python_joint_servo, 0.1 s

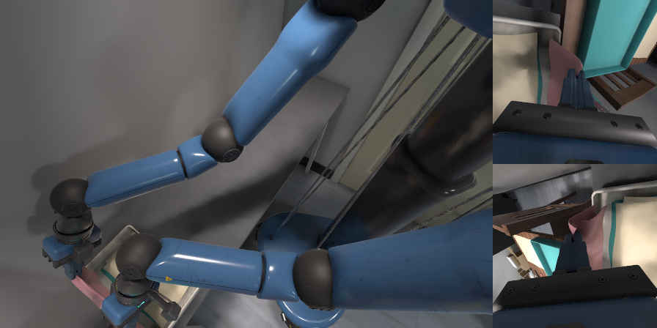R joints -6 38 58 17 -66 -122, 751 -82 144, 46 33 -83, -67 -48 -56, 2. L joints -25 26 77 -30 -85 -31, 642 71 133, 46 33 -83, 67 48 56, 2. Torso joints 713. Base. Camera 393 155 748, -18 -53 -83, -94 33 -1
right.servo_j([-0.107, 0.659, 1.014, 0.305, -1.152, -2.137])
right.gripper.move(0.002)
left.servo_j([-0.443, 0.445, 1.342, -0.516, -1.478, -0.543])
left.gripper.move(0.002)
torso.move(0.713)
base.move(0.000, 0.000, 0.000)

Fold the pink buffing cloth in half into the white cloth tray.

right.servo_j([-0.105, 0.650, 1.018, 0.307, -1.148, -2.140])
right.gripper.move(0.001)
left.servo_j([-0.448, 0.440, 1.339, -0.518, -1.473, -0.535])
